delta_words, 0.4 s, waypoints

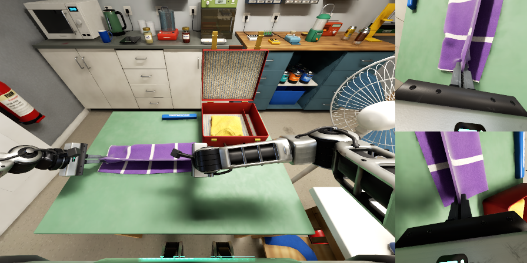R -15 486 272, -21 85 48, 0 -49 87, 3. L -393 487 276, 43 79 45, 1 49 -87, 3. Base. Head 0 49. Camera 527, 0 75 66, 100 0 0

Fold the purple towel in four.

R down 4 near 1 tipaway 0 close 2 L down 4 near 2 tipaway 0 close 2 B500500500
